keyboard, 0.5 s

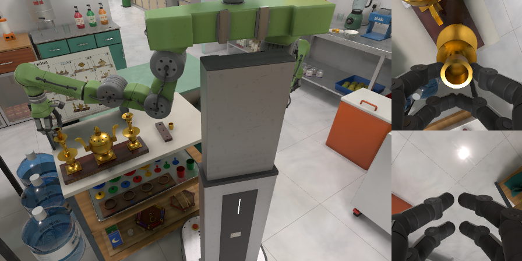R 491 695 1266, 6 97 24, -97 0 23, 3, tips 19 -10 146, 18 10 146, -18 10 147, -18 -10 147. L -616 650 864, 0 100 0, 1 0 -100, 21, tips 19 18 146, 18 -19 146, -18 -5 141, -18 5 141. Base. Camera 901, -2 61 79, 100 3 0

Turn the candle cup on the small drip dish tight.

L> d10 w14 e61 x15
